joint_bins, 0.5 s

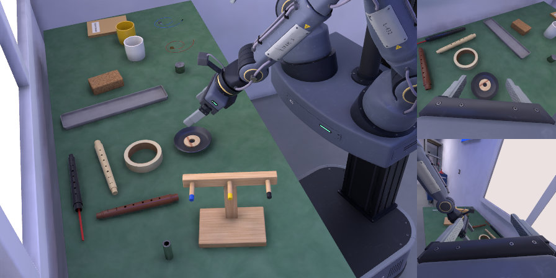R joints 52 -30 -7 141 74 81 30, 305 -248 370, 84 54 -7, 52 -76 40, 110. L joints -41 44 -6 111 1 -4 -18, 453 -131 126, 43 -52 -73, -77 -64 0, 90. Torso joints 501. Camera 901 719 926, -36 -63 -69, -84 54 -7

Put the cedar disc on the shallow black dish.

128 128 128 128 128 128 128 255 128 127 128 128 128 128 128 210 128
